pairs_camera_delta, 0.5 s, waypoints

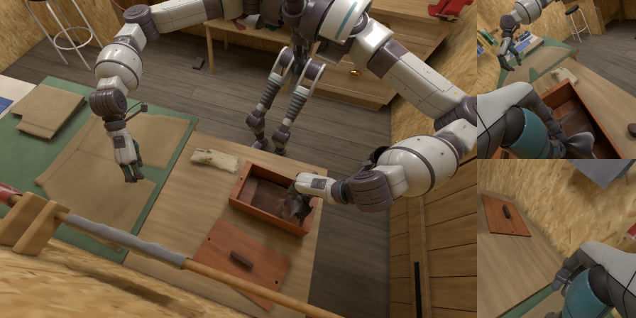R -369 40 832, 1 60 80, 20 79 -58, 36, tips 21 29 153, 30 86 154, 6 86 154. L 217 123 770, -2 47 88, 92 36 -17, 0, tips 21 -46 153, 31 -64 155, 6 -62 153. Camera 1690, 2 -48 -88

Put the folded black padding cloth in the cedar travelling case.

R: position x=+0 y=+0 z=+0 rotation rx=+0.0 ry=+0.0 rz=+0.1 grip=+1 thumb thumb_x=+0 thumb_y=+0 thumb_z=+0 index index_x=+0 index_y=+1 index_z=+0 middle middle_x=+0 middle_y=+0 middle_z=+0 | L: position x=+20 y=+15 z=+11 rotation rx=-0.1 ry=+0.1 rz=+0.0 thumb thumb_x=+5 thumb_y=-36 thumb_z=-17 index index_x=-3 index_y=+24 index_z=-12 middle middle_x=+1 middle_y=+8 middle_z=-5
